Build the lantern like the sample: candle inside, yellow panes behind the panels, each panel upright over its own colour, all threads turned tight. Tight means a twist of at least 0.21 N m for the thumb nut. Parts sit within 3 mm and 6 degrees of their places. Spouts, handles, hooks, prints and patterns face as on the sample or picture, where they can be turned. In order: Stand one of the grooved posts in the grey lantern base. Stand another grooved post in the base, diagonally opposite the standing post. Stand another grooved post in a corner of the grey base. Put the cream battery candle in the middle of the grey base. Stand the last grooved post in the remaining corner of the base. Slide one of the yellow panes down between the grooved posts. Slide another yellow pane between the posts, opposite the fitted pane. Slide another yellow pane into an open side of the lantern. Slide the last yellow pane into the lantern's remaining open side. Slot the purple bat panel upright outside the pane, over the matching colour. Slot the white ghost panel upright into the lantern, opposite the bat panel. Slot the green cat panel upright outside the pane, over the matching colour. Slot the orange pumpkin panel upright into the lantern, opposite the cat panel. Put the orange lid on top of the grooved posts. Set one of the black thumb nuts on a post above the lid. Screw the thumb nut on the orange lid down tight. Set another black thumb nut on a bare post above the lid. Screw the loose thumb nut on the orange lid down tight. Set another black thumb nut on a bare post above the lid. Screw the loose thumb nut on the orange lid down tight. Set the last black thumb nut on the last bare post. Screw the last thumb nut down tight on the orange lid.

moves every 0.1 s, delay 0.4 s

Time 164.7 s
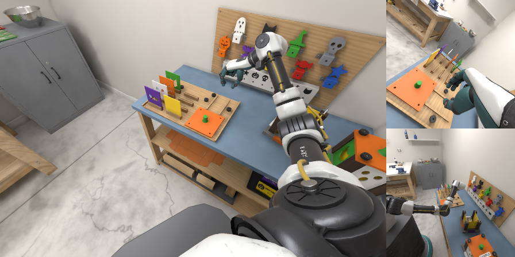C551 R540606403490599505414489550026t515526624i523567625m506568625r490540566l479539559e577590316 E471549

R472501498500520500500
R471501498500520500500
R471501498500520499500
R471501498500520499500
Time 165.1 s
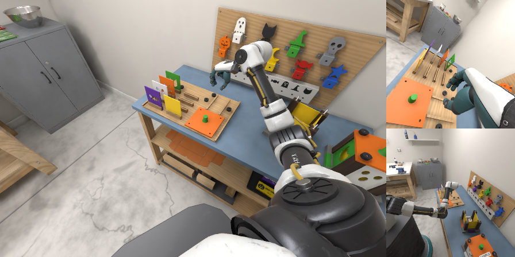C551 R528607403491599508432488572026t515526624i523567625m506568625r490540566l479539559e569599314 E471549

R471502498500520499500
R472501498500520500500
R472501498499520500500
R473501498499520499500
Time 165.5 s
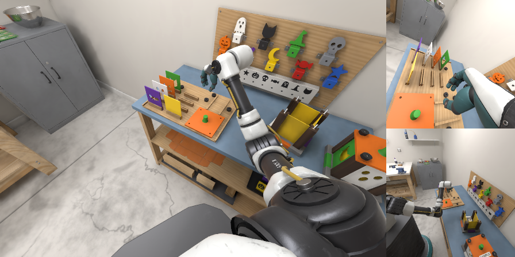C551 R517609402494599510455489589026t515526624i523567625m506568625r490540566l479539559e549608314 E471549

R472502498499520499500
R472501498500520499500
R472501499500520500500
R472501498500520500500
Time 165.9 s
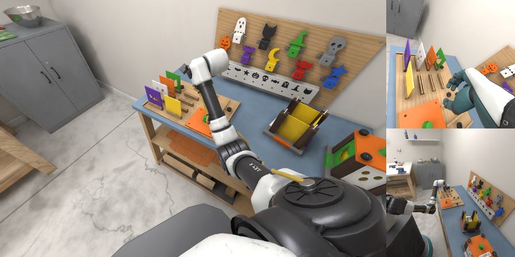C551 R505610402496599510483490598026t515526624i523567625m506568625r490540566l479539559e527610311 E471549

R472500498500520499500
R471501498499520499500
R472501499499519500500
R475502499500518500500
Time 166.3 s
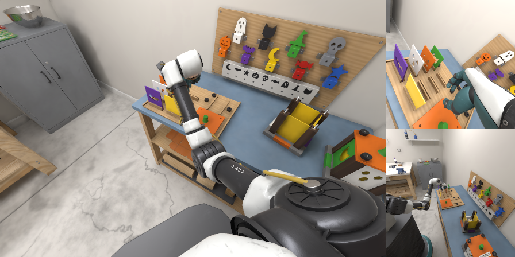C551 R494611402499600509511491599026t515526624i523567625m506568625r490540566l479539559e510607308 E471549

R479503498500515500500
R486507498500510500500
R493511499500506500500
R497511499
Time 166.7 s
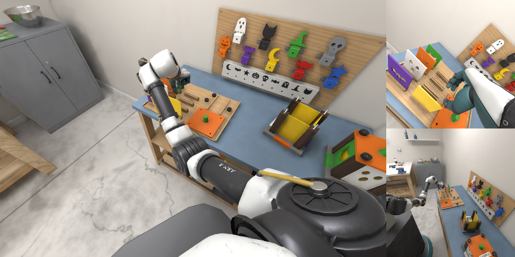C551 R482612402502600508539492592026t515526624i523567625m506568625r490540566l479539559e498599308 E471549

R499508498
R499504498
R500502498
R500500499
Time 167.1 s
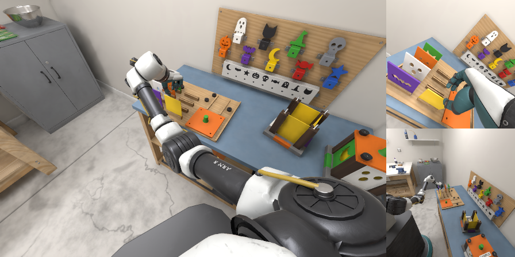C551 R478617402504600507551492586026t515526624i523567625m506568625r490540566l479539559e495597308 E471549

hold
hold
hold
hold
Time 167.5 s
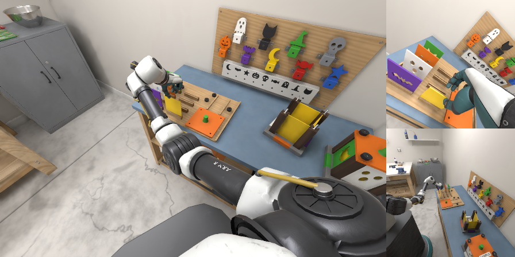C551 R477619402503600507551492586026t515526624i523567625m506568625r490540566l479539559e495598307 E471549

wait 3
R500507499t500504500i500496500m500496500
R500515499
R500519498i500496500m500496500
R500516498t500503500i500496500m501496500
R500510498t500503500i500496500m501496500
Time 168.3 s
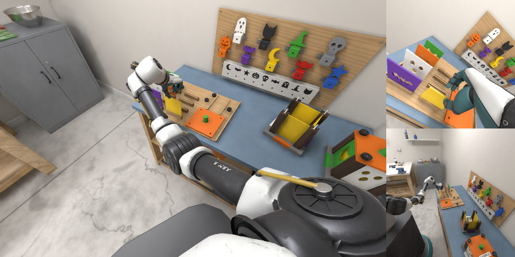C551 R477619402503600508551492586026t515526624i523567625m506568625r490540566l479539559e496598307 E471549

Rt500503500i500496500m500496500
Rt500503500i500496500m500496500
Rt500503500i500496500m500496500
Rt500503500i500496500m500496500
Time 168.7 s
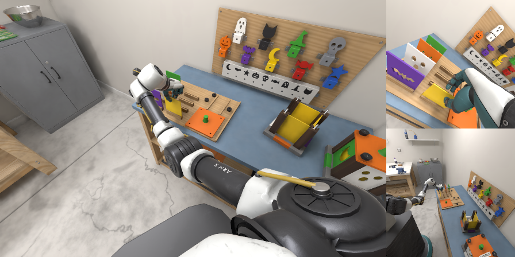C551 R478627402503600507551492586016t515531624i523562625m506562625r490540566l479539559e497601306 E471549

Rt500503500i500495500m500496500
Rt500504500i500495500m500495500
Ri500496500m500495500
Rt501506498i499497498m499498498
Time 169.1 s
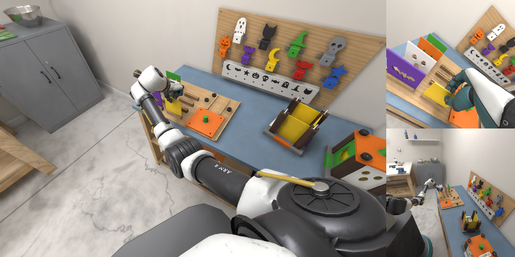C551 R478627402503600507551492586007t515535624i523557625m507557625r490540566l479539559e497600306 E471549

Rt502520492i498491496m499493495r500500498l500501498
Rt504532483i496485492m499487491r500500497l501500497
Rt505533482i496483491m499485491r500500497l501500497
Ri497482491r500500497l501500497
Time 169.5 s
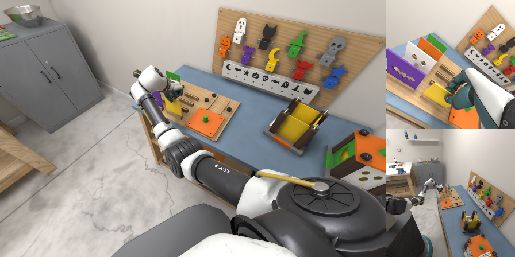C551 R478627402503600507551492586000t515537625i524552626m507552625r490540566l479539559e497600306 E471549

Rt506531483m502485491r500500497
Rl501499498
hold
R499498499i494482491
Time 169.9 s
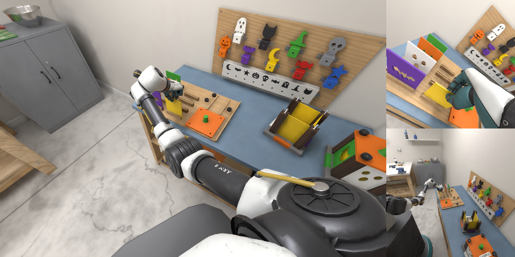C551 R478627402503600507551492586000t514540623i521552625m503552624r490540563l479539556e497601306 E471549

hold
hold
hold
hold
